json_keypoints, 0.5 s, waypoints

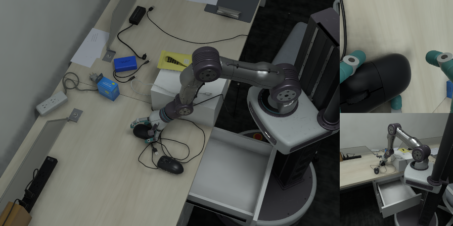R 524 -179 773, 65 -25 -72, 1 -94 34, 78, tips 0 -46 123, 39 23 123, -39 23 123. Camera 763 677 2280, -21 -49 -84, -91 41 -2
{"arm": {"points": [445.4, -148.7, 859.0, 523.4, -133.0, 756.6, 523.8, -225.1, 789.6], "thumb": [0.0, -46.5, 123.1], "index": [39.1, 22.6, 123.4], "middle": [-39.1, 22.6, 123.3]}}

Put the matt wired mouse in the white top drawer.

{"arm": {"points": [445.7, -148.3, 856.0, 523.6, -138.8, 755.9, 524.1, -218.6, 784.5], "thumb": [0.0, -41.1, 123.3], "index": [30.0, 16.8, 122.3], "middle": [-29.9, 17.3, 122.3]}}
